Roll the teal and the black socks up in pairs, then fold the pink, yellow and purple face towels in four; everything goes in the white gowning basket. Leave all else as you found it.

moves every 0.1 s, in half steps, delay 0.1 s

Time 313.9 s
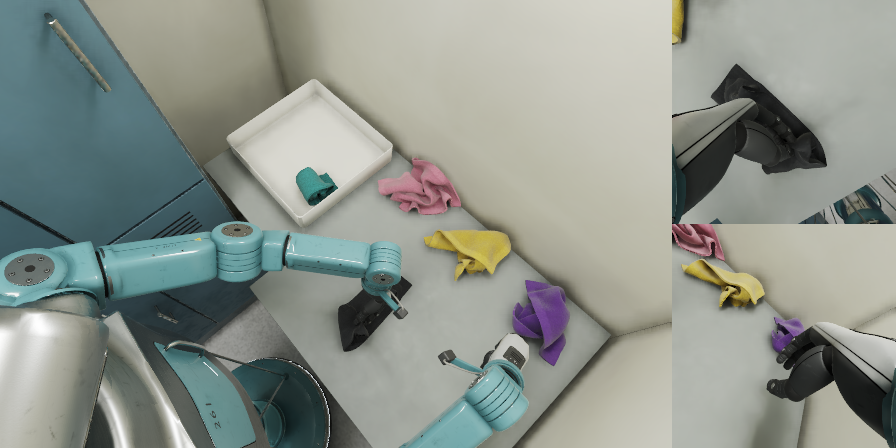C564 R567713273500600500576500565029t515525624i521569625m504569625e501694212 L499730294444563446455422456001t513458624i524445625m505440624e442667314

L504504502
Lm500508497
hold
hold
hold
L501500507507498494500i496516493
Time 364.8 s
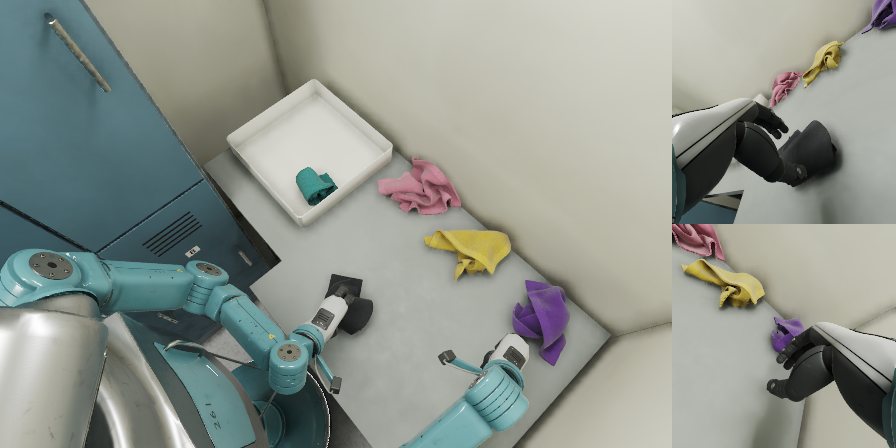C564 R567713273500600500576500565029t515525624i521569625m504569625e500694212 L488720295511597522457524413055t515488625i521419625m504418625e414697305

L499522497511500496500t500493500i500504500
L499526497513500495500t500499500i500501500
L498530499514498493500
L499532497
L501532498503500499500
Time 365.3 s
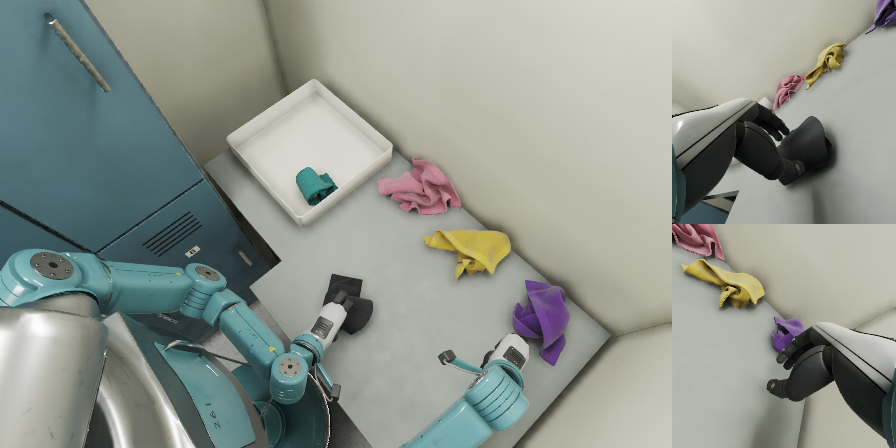C564 R567713273500600500576500565029t515525624i521569625m504569625e500694212 L488727295515594532459535416047t515484625i521422625m504422625e413699304

L502528501
L500524500
L498518499
L498512499
L500506500
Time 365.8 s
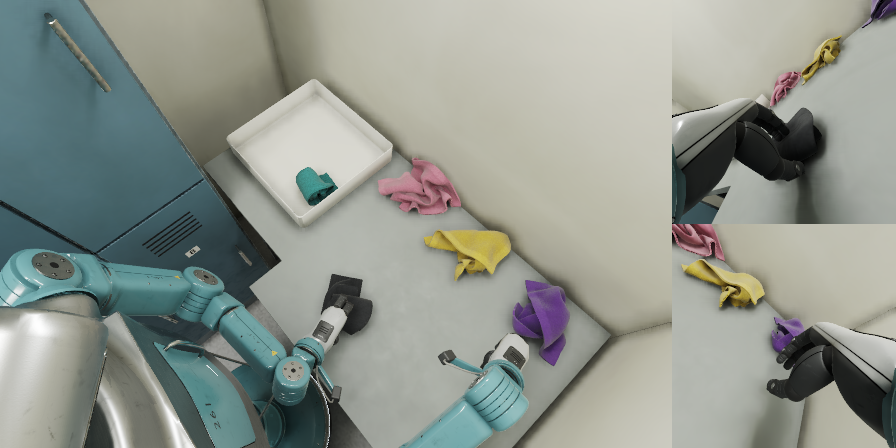C564 R567713273500600500576500565029t515525624i521569625m504569625e500694212 L488733295515593532459536416048t515485625i521422625m504422625e411700302

hold
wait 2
L501502503t500498500i500503500m500503500
L502504505t500495500i500505500m500505500
L502504505i500505500m500505500
L502504505t500496500i500505500m500505500
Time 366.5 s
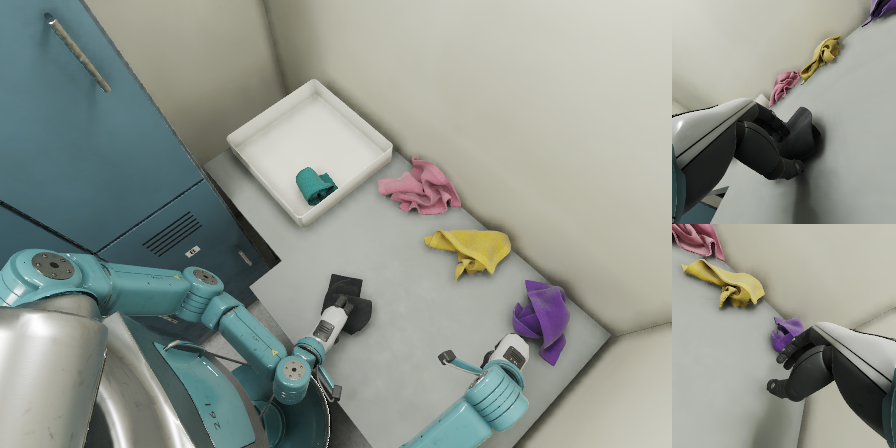C564 R567713272500600500576500565029t515525624i521569625m504569625e500694212 L488734296515593532459536416041t515482625i521425625m504425625e411700302

L504504506t500496500i500505500m500505500
L504506506t500496500i500505500m500505500
L502506505t500495500i500505500m500505500
L502506505t500495500i500505500m500505500
L502508505t500495500i500505500m500505500
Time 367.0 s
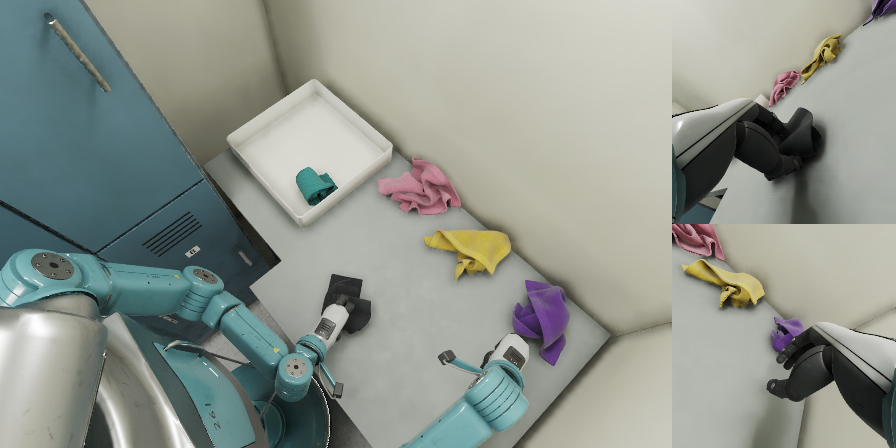C564 R567713272500600500576500565029t515525624i521569625m504569625e500694212 L489734297515593532459536416029t516476625i521432625m504431625e411700303

L502508505t499495500i500505500m500505500
Lt499495500i500506500m500505500
L500506504t500494500i500506500m500505500
Lt500494500i500507500m500501500
L501508503t500493499i500508499
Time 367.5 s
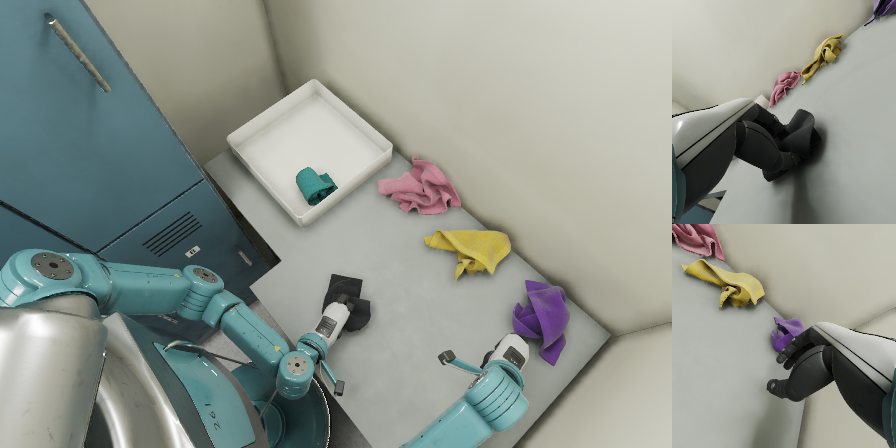C564 R567713272500600500576500565029t515525624i521569625m504569625e500694212 L489734298516593533459536416018t515470625i521438626m504436626e411699303

L501508503t500492499i500509499
Lt500496499i500505499
L500508504t501486496i500511496m501505499
Lt502475490i499518492m501509497
Lt503468486i498522490m501511496
Lm500509497
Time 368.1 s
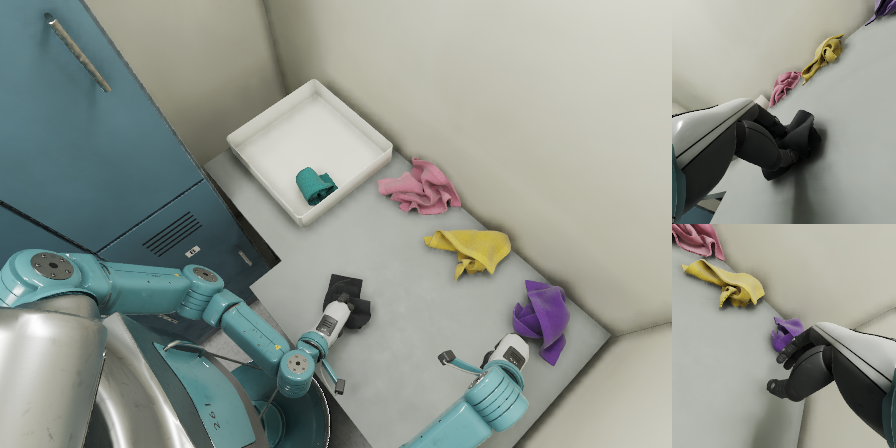C564 R567713272500600500576500565029t515525624i521569625m504569625e500694212 L490734299516593533459536416010t515465624i522441626m504438625e411699303

Lt504472488
hold
hold
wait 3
L497506501497500503500
L498504499494498504500
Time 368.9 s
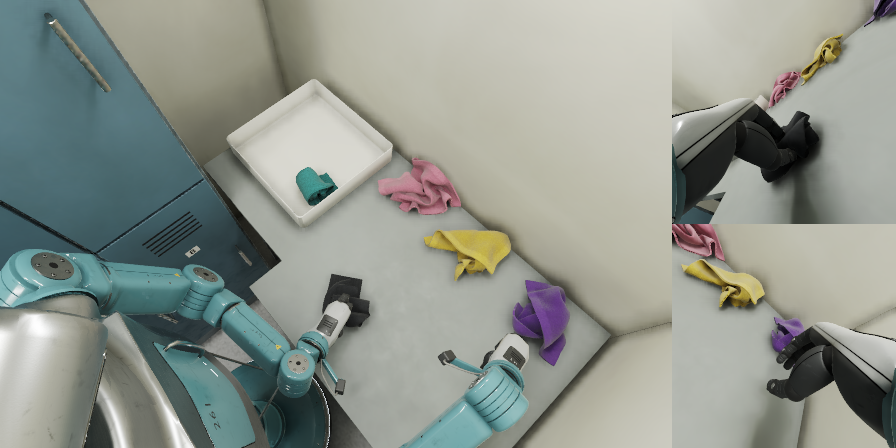C564 R567713272500600500576500565029t515525624i521569625m504569625e500694212 L490734298516593532459536416008t513464624i516441626m504441624e411699303

L497500497489498506500e505498504
L498494495486498507500
L499492497483496508500i503522491
L500488496481496509500
L501486498478496510500
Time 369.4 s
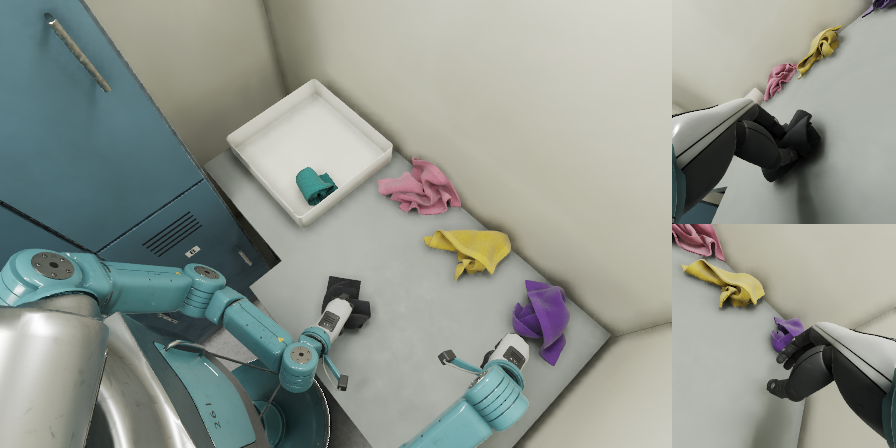C564 R567713273500600500576500565029t515525624i521569625m504569625e501694212 L489732297510597522459524412008t515465624i523443626m504441624e412699304

L503486503479496508500t503470487m500507497
L503486508479494508500i492518492
L502486510479494508500m500508497
L502486510479494508500
L501486512481496509500t504469487i495520491
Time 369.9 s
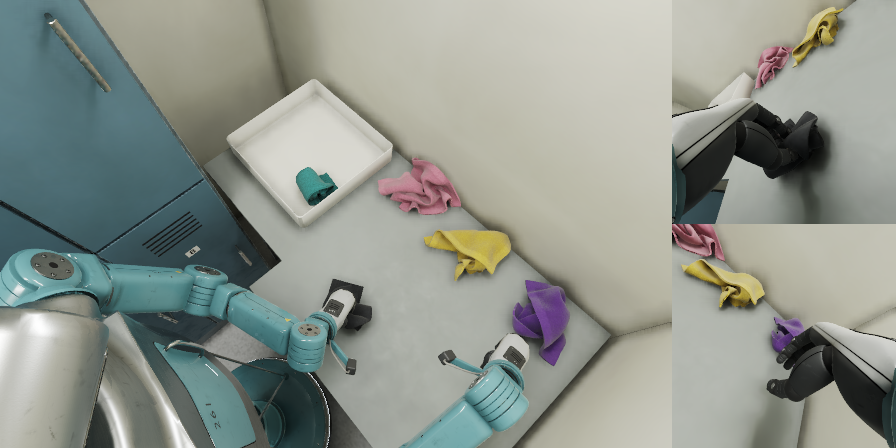C564 R567713273500600500576500565029t515525624i521569625m504569625e501694212 L490729298501600502462502407007t514465625i524444626m504441624e414698304

L503488512482496507500
L503490512480494506500e513486519
L503492512479494508500t504468486e514482528
L502494514479494508500e511486520
L501496513480496506500
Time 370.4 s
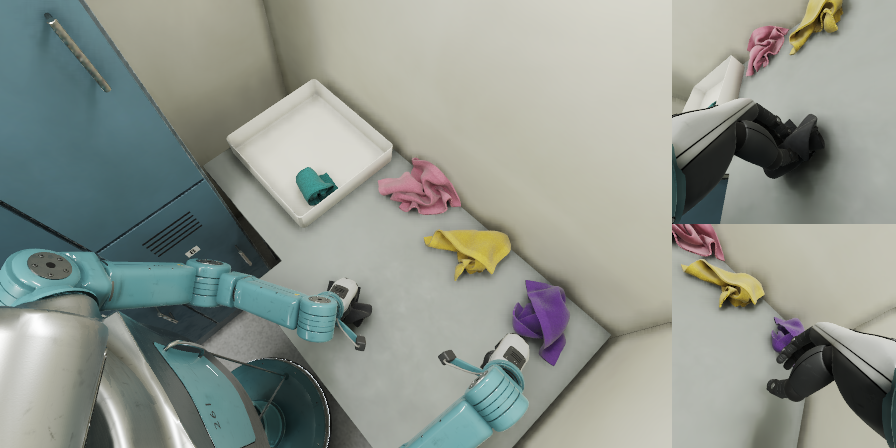C564 R567713273500600500576500565029t515525624i521569625m504569625e500694212 L490726300494598484467483407007t514466625i524445625m504442624e417695307

L501498512480496506500
L501498512478496506500e507490514
L502498510478496506500e508486526
L501498512480496506500e509484530
L501498512480496506500e507482529
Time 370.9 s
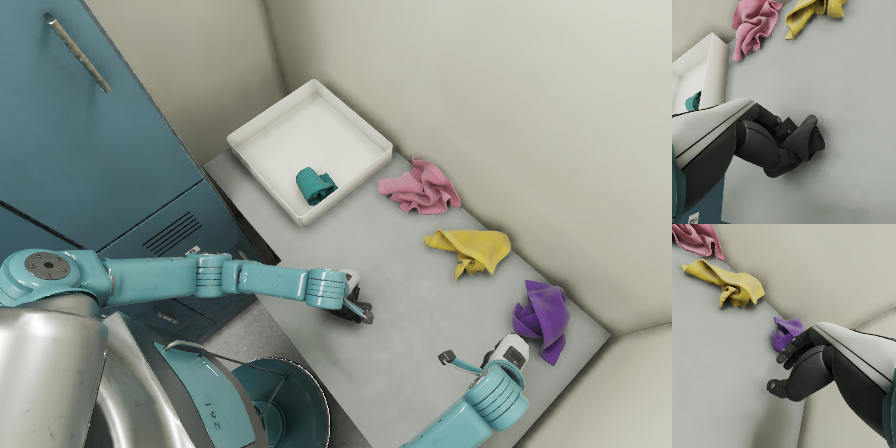C564 R567713273500600500576500565029t515525624i521569625m504569625e500694212 L490725303490593464473463411007t513466625i524446625m504442624e419693311

L501498512478496506500e505482528
L501500512478496506500e505482528
L501502512478496506500e505482528
L503500512478496506500e503480528
L501500512478494506500e504480526
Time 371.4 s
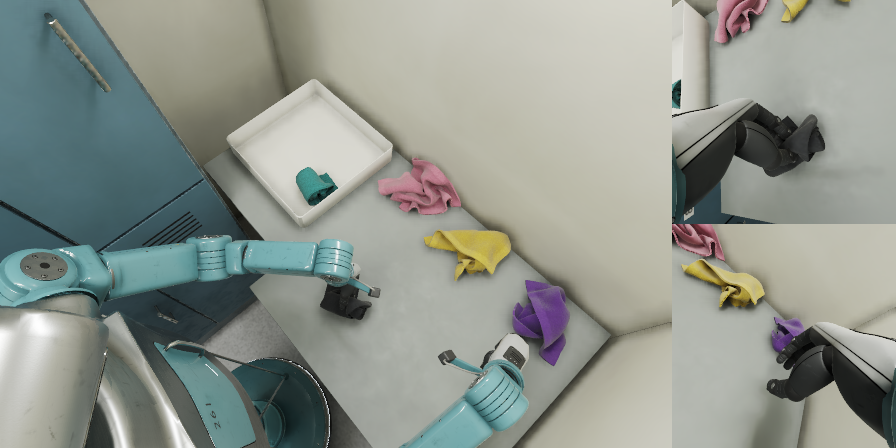C564 R567713273500600500576500565029t515525624i521569625m504569625e500694212 L491725305486583447479445419007t513466625i524446625m504442624e421688319

L501502512480494506500e504482526
L501504512480496506500e502482525
L501504512479496504500e501482522
L501504512477496503500e499482522
L500506511477496503500e499482522
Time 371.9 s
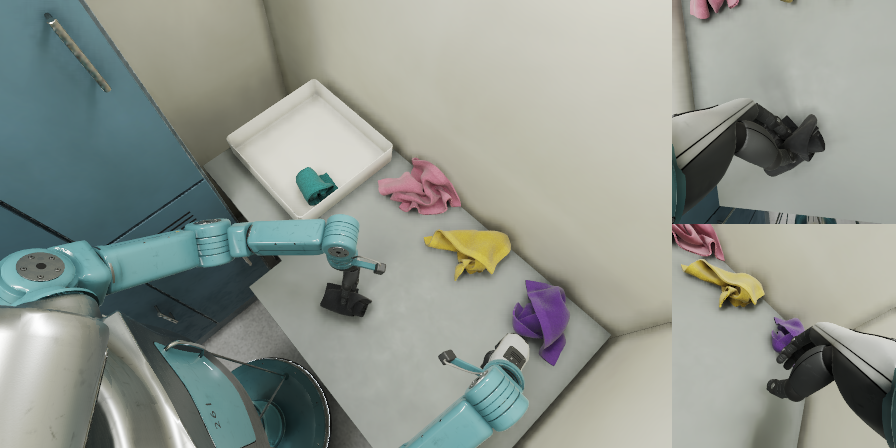C564 R567713273500600500576500565029t515525624i521569625m504569625e501694212 L491725307485571431485429431007t513466625i524447625m504442624e421683325

L500508511479494504500e501484518
L501508512479494504500e504484517
L501508512479496504500e504484515
L501508513479496504500e507482514
L502508514481494503500
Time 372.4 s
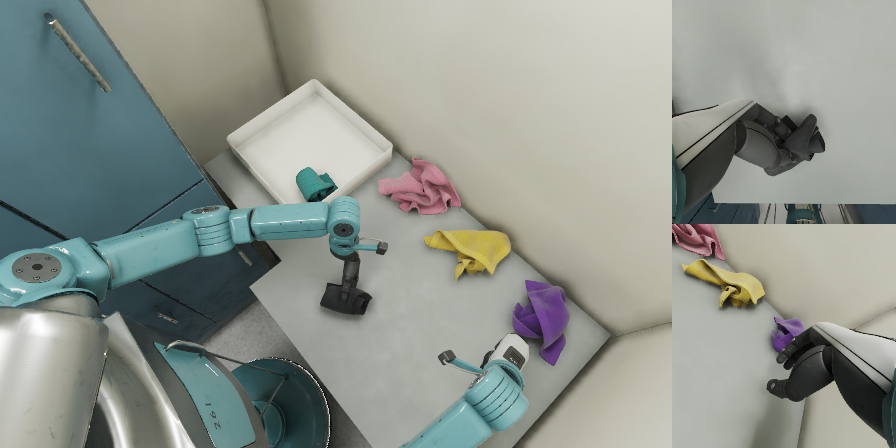C564 R567713273500600500576500565029t515525624i521569625m504569625e500694212 L491726310486555417491416446006t512466625i524447625m504442624e422678330

L502508516484494502500
L501506518490494502500
L502506521497494501500
L505506524
L503506528500496500500
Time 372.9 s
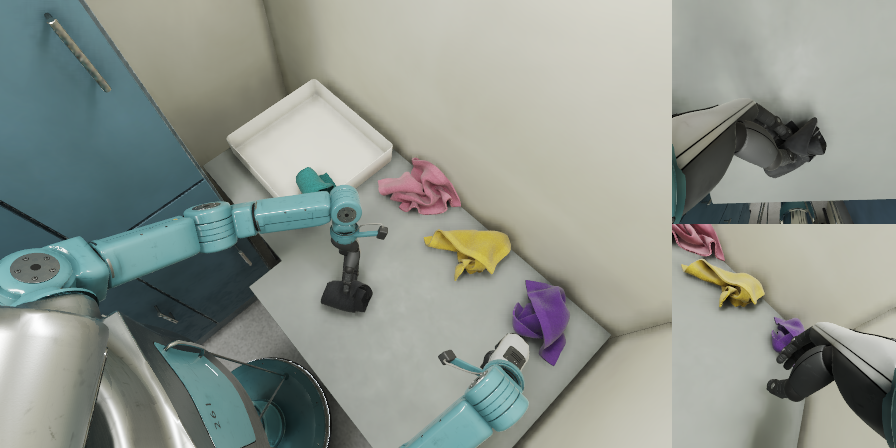C564 R567713273500600500576500565029t515525624i521569625m504569625e500694212 L492728314490546412495411454006t512466625i524447625m504442624e424676331

L503506528500494500500
L502506525
L502504521500498500500
L502502514500498500500
hold
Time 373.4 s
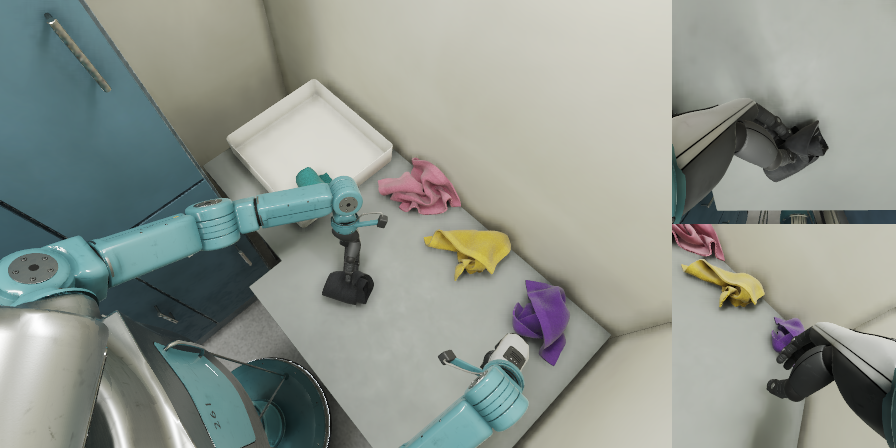C564 R567713273500600500576500565029t515525624i521569625m504569625e500694212 L493729321493546412496411454006t512466625i524447625m504442624e426674331

hold
hold
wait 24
L498502505512502499500t506472488i496515493m501506497
L496502509523506497500t504488495i497502498m500497500
L497502512525506498500t503507499i498487500m500488501
